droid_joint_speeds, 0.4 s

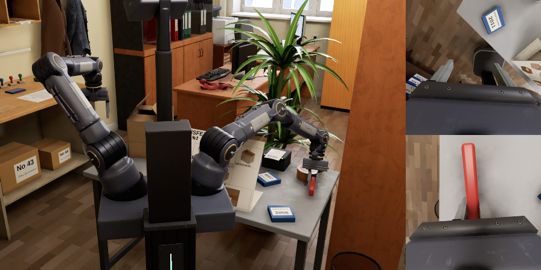R joints 49 65 -38 45 14 74 139, 269 -692 18, -31 15 -94, 45 90 0, 22. L joints 38 20 52 93 -36 81 21, 443 267 332, 0 0 -100, 0 -100 0, 88. Torso joints 561. Base. Camera -1304 78 932, 92 -15 -37, -15 -99 2

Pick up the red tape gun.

[-0.02, -0.04, -0.01, 0.03, -0.01, 0.02, -0.01, 1.00, 0.00, 0.00, 0.00, 0.00, 0.00, 0.00, 0.00, 0.20, 0.000, 0.000, 0.000, 0.000]
